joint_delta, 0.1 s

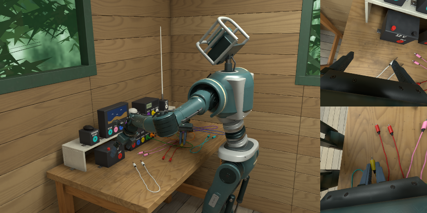R joints 69 39 -102 115 80 -48 -33, 315 -26 881, -14 48 -87, 96 29 0, 13. L joints 8 84 -24 119 59 -54 39, 439 397 965, 50 -1 -86, 0 -100 1, 110. Torso joints 466. Base. Camera -493 1423 1559, 53 -80 -26, -84 -55 -3

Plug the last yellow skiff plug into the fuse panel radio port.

R501500524508409506710488 B500500500
